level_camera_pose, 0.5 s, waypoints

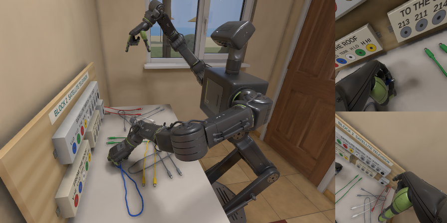R -156 117 955, 0 100 0, -98 0 -21, 72, tips 15 -12 123, 15 105 124, 6 44 75, -10 40 66, -21 39 60. L -211 576 606, -8 98 19, 92 0 39, 0, tips 17 -35 106, 19 -57 108, 7 -43 65, -10 -41 57, -21 -41 52. Base. Camera 574, 1 45 89, 100 -3 0
R461529489500600500402500479072t500500500i500500500m500500500r500500500l500500500 L447644401492598519592500539000t500500500i500500500m500500500r500500500l500500500 B500500500

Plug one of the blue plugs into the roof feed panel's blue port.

Rr500501500l501500500 L449642404493598519594500535001t501491495i501510495m500499498r499498499
